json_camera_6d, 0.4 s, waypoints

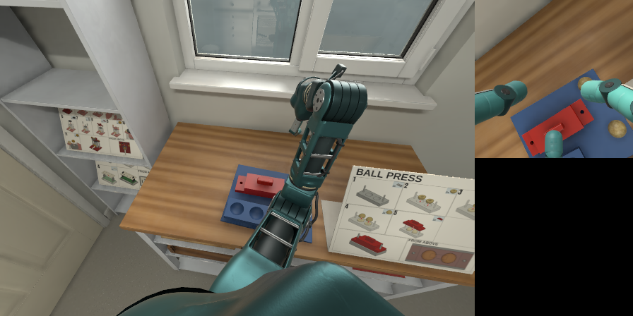R 200 -108 565, 23 21 95, 28 92 -27, 58, tips 0 -37 153, 32 19 152, -32 19 153. Base. Head -45 49. Camera 688, 0 -66 -75
{"arm": {"position": [0.200, -0.108, 0.565], "rotation": [0.934, -0.324, -0.151, 0.277, 0.922, -0.270], "gripper": 0.058, "thumb": [0.000, -0.037, 0.153], "index": [0.032, 0.019, 0.152], "middle": [-0.032, 0.019, 0.153]}, "base": [0.000, 0.000, 0.000], "head": [-0.782, 0.849]}

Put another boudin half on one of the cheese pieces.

{"arm": {"position": [0.199, -0.108, 0.565], "rotation": [0.934, -0.324, -0.151, 0.277, 0.922, -0.270], "gripper": 0.058, "thumb": [0.000, -0.038, 0.152], "index": [0.033, 0.019, 0.152], "middle": [-0.032, 0.019, 0.153]}, "base": [0.028, 0.000, -0.034], "head": [-0.780, 0.850]}
